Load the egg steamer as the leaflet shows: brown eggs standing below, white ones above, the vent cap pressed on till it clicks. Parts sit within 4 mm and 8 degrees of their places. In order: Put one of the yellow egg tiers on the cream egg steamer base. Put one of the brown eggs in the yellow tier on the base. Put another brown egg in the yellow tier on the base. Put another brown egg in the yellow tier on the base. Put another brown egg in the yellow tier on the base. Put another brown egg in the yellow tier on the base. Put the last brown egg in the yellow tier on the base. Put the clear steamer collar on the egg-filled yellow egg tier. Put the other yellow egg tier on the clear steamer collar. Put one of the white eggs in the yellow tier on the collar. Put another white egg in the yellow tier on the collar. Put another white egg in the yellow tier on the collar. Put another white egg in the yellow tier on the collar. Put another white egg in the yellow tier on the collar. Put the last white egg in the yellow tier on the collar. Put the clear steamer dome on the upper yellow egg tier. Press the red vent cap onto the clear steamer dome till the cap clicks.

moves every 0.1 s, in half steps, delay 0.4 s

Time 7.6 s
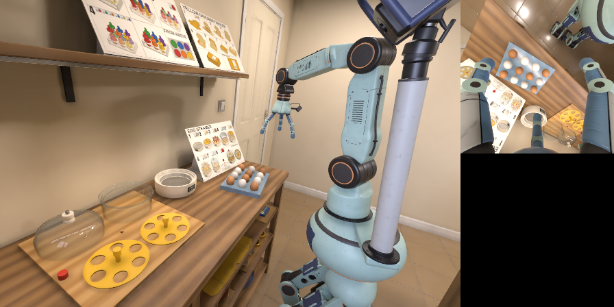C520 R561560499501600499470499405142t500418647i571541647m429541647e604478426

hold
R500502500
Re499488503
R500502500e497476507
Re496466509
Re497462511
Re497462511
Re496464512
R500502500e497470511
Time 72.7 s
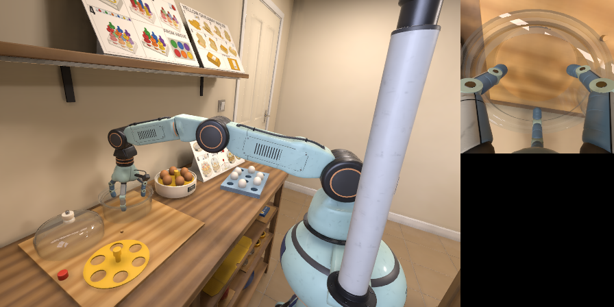C520 R406623429497600501428498430107t500438647i553530647m446531646e491543406

Rt500494500i508505499
Rt500495499i507504498m494503499
Rm493504498
Rt500493497i507505497
Rt500492497m492505497
R500494500i508506497m491505497
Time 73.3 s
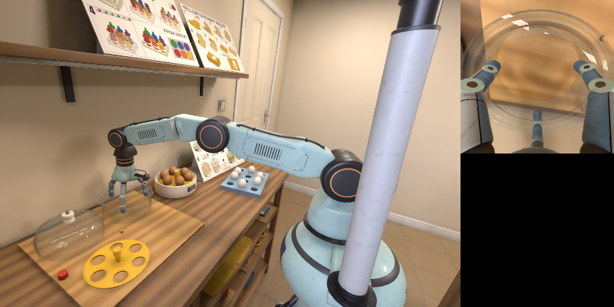C520 R406623429497600501428498430130t500427648i564537648m438536648e491543406

R500482500t500490496i509506496m490506496
R499462503t500489496m490507496
R504442507500502500500t500488495i510507495m489508495
R513430518500506500500t500486496
R524420532500508500500t500485495i511509494m488509494
R536424548500510500500m487510494
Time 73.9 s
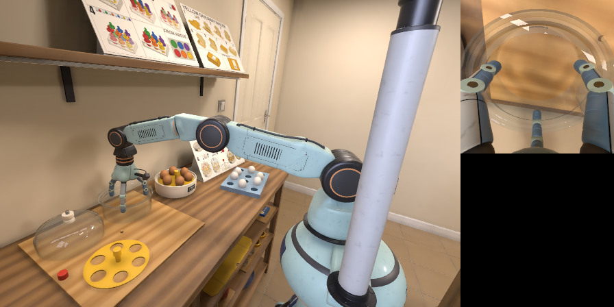C520 R406622429497600501428498430130t500428648i564536648m437535648e491543406

R546434564500510500500t500487495i513511493m486511493
R553450571499510498500
R556462576499510498500i515512492m485512492
R558472580500510500500m484512492
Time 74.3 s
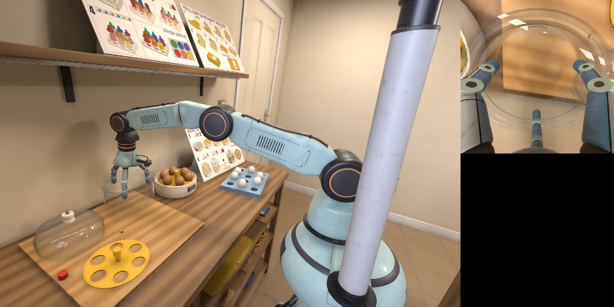C520 R409607433497600501426498433130t500426647i563535649m437535648e494533408

R559480581500512500500i516513491m483512492
R559484581502512499500i517513491m482513491
R560490583502510499500i518513491
R557498578500508500500i519514490m482513490
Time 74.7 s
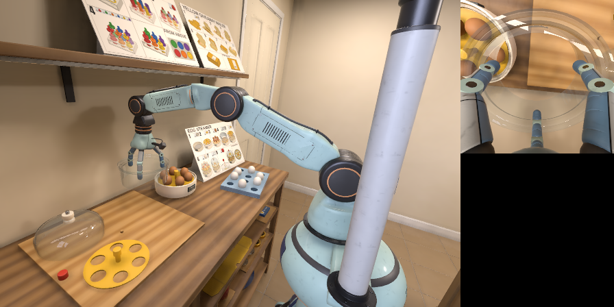C520 R420596448497600501421498439130t500426647i563535648m437536648e501520415

R554508573499508498500m481513490
R540518558502508499500i519514489m480513490
R525528537i520514489m479513489
R512524516i521514489
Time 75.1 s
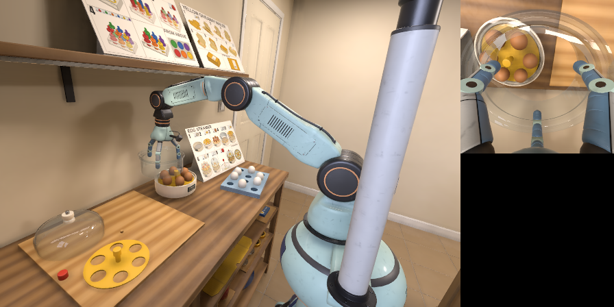C520 R432592466497600502416498445130t500427647i563536648m437537648e509513423

Ri522514488m478514488
R501502502
R500500500t500484494i522514487m477513487
Ri523515487m476513487
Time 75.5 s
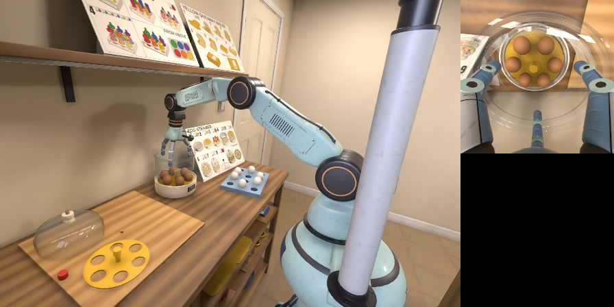C520 R441596479497600502414498450130t500428648i563537648m437537648e513513429

Rt500483494m475513487
Ri524515486
Ri525514486m474513486
Rm474513486
R503510501i526514485m473513485
R504528502t500482494i527514485m472514485
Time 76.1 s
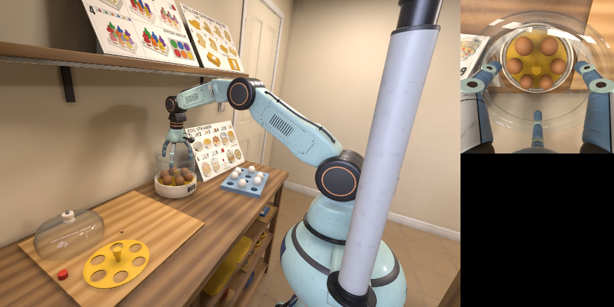C520 R442598480497600502414498450130t500429648i563538648m437538648e512514429

R505542504
R504544502t500481493i528515484m471514484
R500534500
R500526500i528515483m470514483
R500518500i529515483
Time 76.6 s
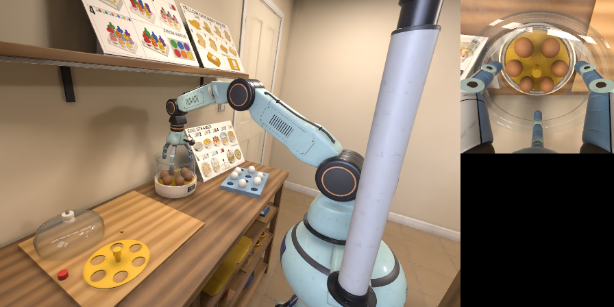C520 R442602480497600502414498450130t500429648i564538648m437538648e512514429

R500512500t500480492i529515482m469514482
Ri530515482
Rm468514481
Ri531515481
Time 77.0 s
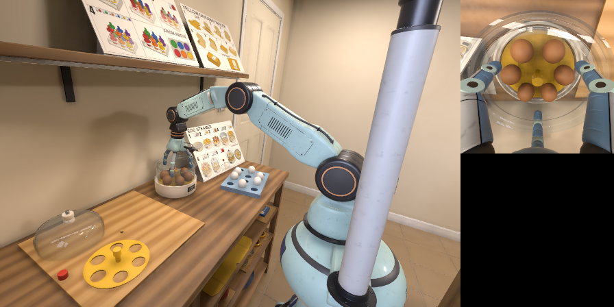C520 R443609480497600502414498450131t500429648i564538648m436538648e511517431

Rm467514480
Ri532515480
Rt500480492i532516480m466515479
Ri533516480
Ri533517479m466516478
Rt500480493i534517479m465516478
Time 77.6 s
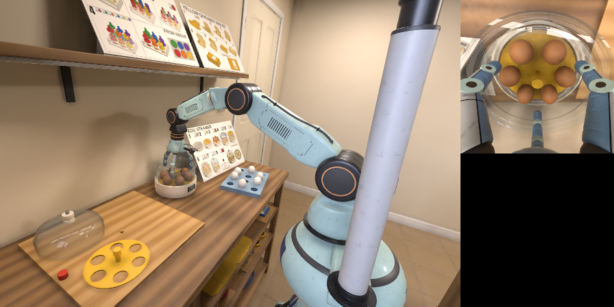C520 R442610480497600502414498450130t500428647i564538648m436538648e511518431

R500500500t500506499i502500496m497500496
R500502500t500510499i495497498m505496498
Rt500510500i493495499m507495499
R500500500t500507500i489493500m511493500
R500490500t500505500i489493500m512493500
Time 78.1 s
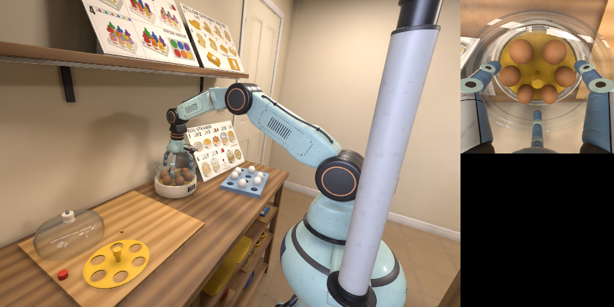C520 R442610480497600502414498450130t500428647i564537648m437537648e511518431

R502478499i489494500m512494500
R502460499t500504500i489494500m512494500
R501438497t500505500i489494500m511494500
R497436476t500507500i489494500m511494500
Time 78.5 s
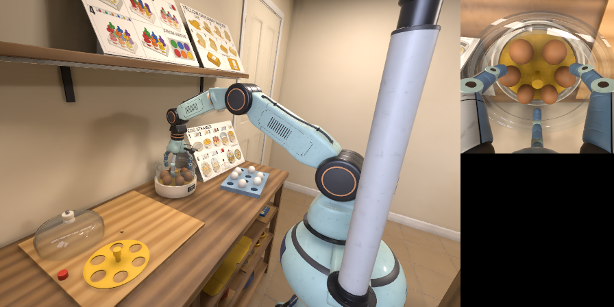C520 R442610480497600502414498450108t500439647i554531646m446531646e511518431

R492454437499496498500t500508500i490494500m510494500
R486476408499492498500t500509500i490494500m510494500
R485490394499488498500t500511500i490494500m510494500
R486500392499488498500t500512500i490494500m510494500
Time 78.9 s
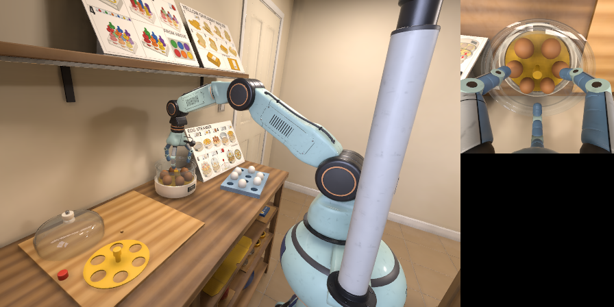C520 R442600479497600502414498450083t500445647i541524646m460524646e512514430

R485504394499490498500t500512500i496498500m503498500
R485508394497490499500t500512500i496498500m503498500
R485510394497488499500t500503500i499499500m501499500
R485510394499488498500t500512496i482489493m518489493
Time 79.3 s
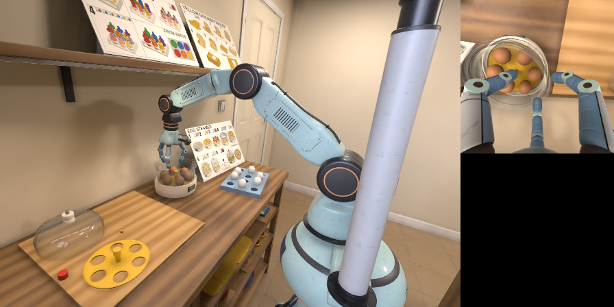C520 R440595459497600502417499444057t500457647i529517646m472517646e514504420

R486510392499490498500t500505500i498499500m502499500
R486510392499490498500t500511497i488494495m511494495
R487510393497488499500t500499502i507504503m493504503
R486510396497488499500
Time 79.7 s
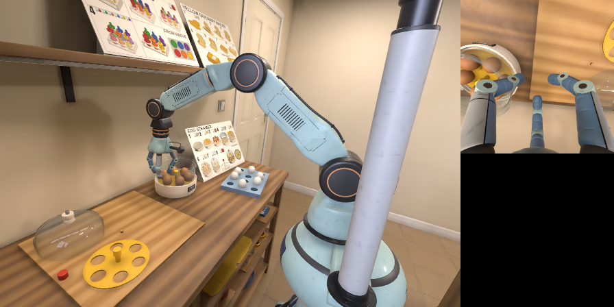C520 R437597436498600501422499437042t500468647i524514646m476514646e513499409

R485510394500490500500
R485512394500490500500
R486512396497488499500
R485516394497488499500
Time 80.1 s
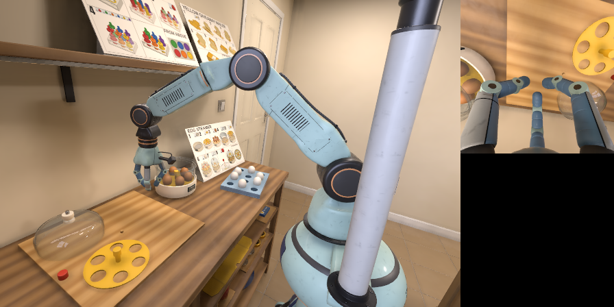C520 R434599413499600501427500431027t500476645i517510644m483510644e511497399

R486522396499490498500
R486530403499490498500
R488538414497490499500
R491544435498492501500
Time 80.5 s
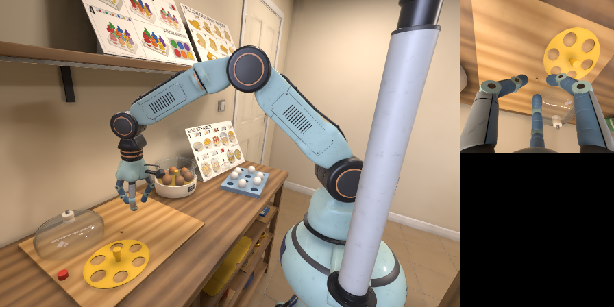C520 R431602390499600501433500425036t500474647i523513646m478513646e509498388

R495542461
R499532482
R500516496
hold
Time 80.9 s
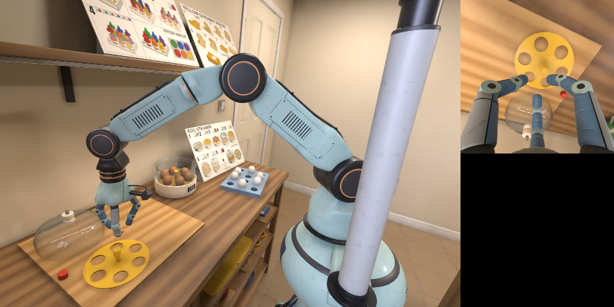C520 R428609370500600500439500421036t500474647i523513646m478513646e505503379

hold
hold
hold
R498524501t500505500i496498500m504498500
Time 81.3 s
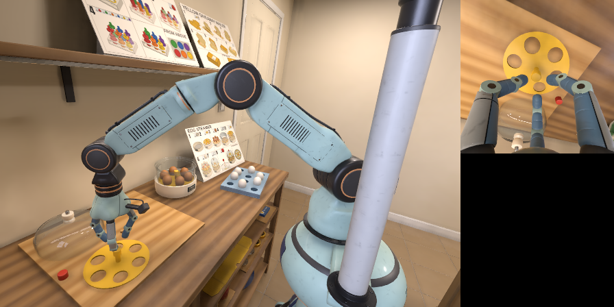C520 R428614366500600500440500420036t500474647i523513646m478513646e502506376

R499548503
R499552503t500505500i496498500
R498540501t500505500i496498500m504498500
R500520500t500505500i496498500m504498500
Rt500505500i496498500m504498500
Rt500505500i496497500m504498500
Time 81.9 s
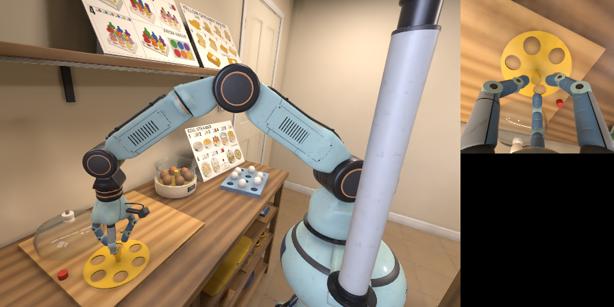C520 R428619367500600500440500420030t500477647i520512647m480512646e500509376

Rt500501500i496497500m504498500
Rt500504498i495497498m504497498
Rt500510495i488493493m511493494
Rt500516491i481489487m518489488
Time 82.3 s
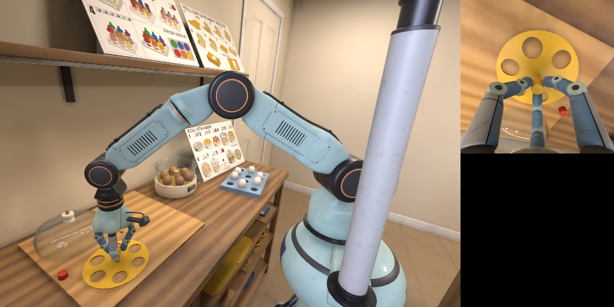C520 R428625367500600500440500420020t500483647i516510647m484509646e499512376

Rt500517491i481489487m519489487
Rt500516492m519489488
hold
R500498500i482489489
R500486500
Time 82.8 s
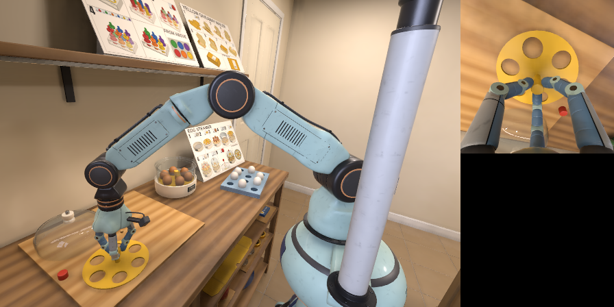C520 R428625367500600500440500420016t500485646i514508646m486508646e499512376

R500470500
R503448505
R506432513
R509418530
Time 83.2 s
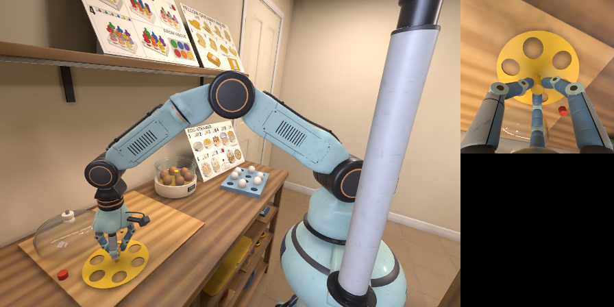C520 R428624367500600500440500420016t500485646i514508646m486508646e499512376

R515416547
R523426565
R527438579
R529452590
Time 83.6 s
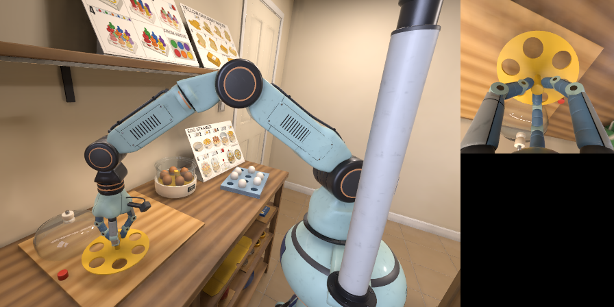C520 R428612369499600500440500420016t500485646i514508646m486508646e503506377

R530464596
R532474600501502497500
R532480600
R532482602
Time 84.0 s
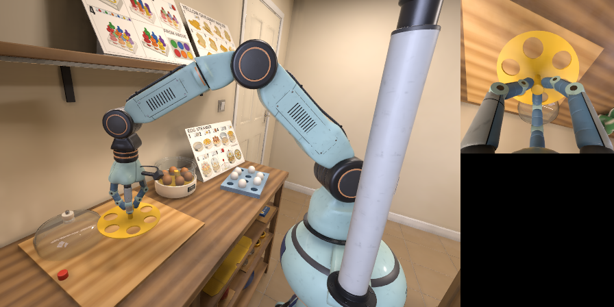C520 R433596384499600500440499420016t500485646i514508646m486508646e511495384

R534484601
R534484601
R532484602
R532486602503502501500
